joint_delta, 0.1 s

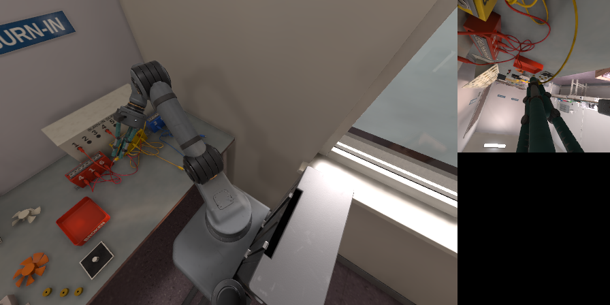R joints 23 -8 44 87 21 96 -48, 591 65 161, -8 80 -59, -37 -57 -73, 14. Torso joints 702. Base. Camera -18 110 726, 33 -47 -82, -82 -58 0

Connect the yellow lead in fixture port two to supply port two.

R469545447617650366585487
